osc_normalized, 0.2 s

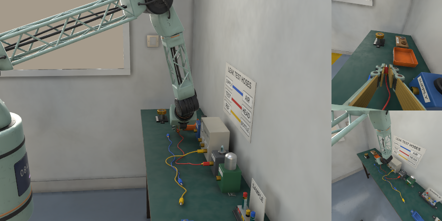R 738 604 43, 0 77 -63, 100 0 0, 14. Base. Camera 506 -1045 708, 9 94 -32, 100 -10 1

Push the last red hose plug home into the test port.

[-0.006, -0.078, 0.110, -0.008, -0.005, -0.170, 1.00, 0.000, 0.000, 0.000]
